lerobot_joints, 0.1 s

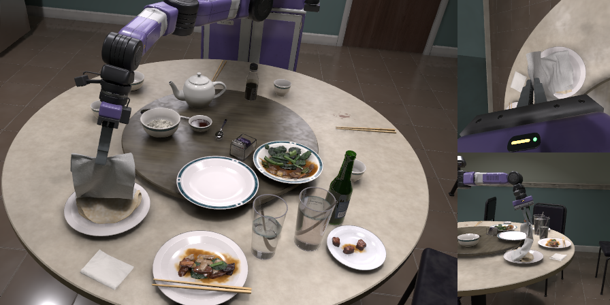R joints 36 97 -98 32 -88 71 73, 1063 -304 172, 35 -17 -92, -92 -26 -30, 7. Torso joints 314. Camera 1874 44 822, -81 -4 -59, -10 99 6
{"j1.pos": 36.5, "j2.pos": 97.4, "j3.pos": -98.3, "j4.pos": 32.2, "j5.pos": -87.6, "j6.pos": 70.5, "j7.pos": 73.3, "grip.pos": 6, "t1.pos": 314.4}

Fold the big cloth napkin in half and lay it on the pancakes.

{"j1.pos": 36.5, "j2.pos": 97.4, "j3.pos": -98.3, "j4.pos": 32.2, "j5.pos": -87.6, "j6.pos": 70.5, "j7.pos": 73.3, "grip.pos": 5, "t1.pos": 314.4}
